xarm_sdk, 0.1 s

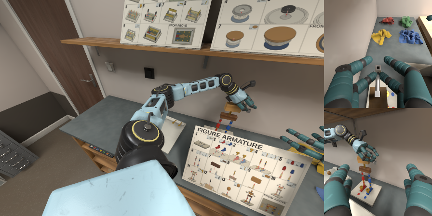R 643 164 337, 21 98 -8, 98 -21 0, 112, tips 19 -66 131, 19 66 131, -19 66 131, -19 -66 131. L 664 382 299, 69 -41 -59, -54 -84 -5, 22, tips 19 19 131, 19 -19 131, -19 -8 128, -19 9 128. Base. Head 72 38. Camera 81 85 653, 23 75 -62, 95 -30 0
right.set_servo_cartesian([642.8, 163.9, 337.0, -176.7, -85.3, 74.7])
right.set_gripper_position(850)
right.move_thumb(18.6, -66.0, 131.1)
right.move_index(18.6, 65.9, 131.1)
right.move_middle(-18.6, 65.8, 131.2)
right.move_ring(-18.6, -65.9, 131.1)
left.set_servo_cartesian([663.8, 381.8, 298.9, -175.3, -53.7, -36.5])
left.set_gripper_position(165)
left.move_thumb(18.8, 19.0, 130.8)
left.move_index(18.6, -18.9, 131.4)
left.move_middle(-18.6, -8.4, 128.5)
left.move_ring(-18.6, 8.8, 128.1)
base.move(0.0, 0.0, 0.0)
head.move(72.4, 38.3)

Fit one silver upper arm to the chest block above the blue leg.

right.set_servo_cartesian([642.7, 164.1, 337.1, -176.9, -85.3, 74.9])
right.move_thumb(18.6, -65.8, 131.2)
right.move_index(18.6, 65.7, 131.2)
right.move_middle(-18.6, 65.7, 131.2)
right.move_ring(-18.6, -65.7, 131.2)
left.set_servo_cartesian([663.9, 381.4, 294.9, -175.4, -53.6, -36.5])
left.set_gripper_position(164)
left.move_middle(-18.6, 3.3, 122.8)
left.move_ring(-18.6, -2.3, 122.4)
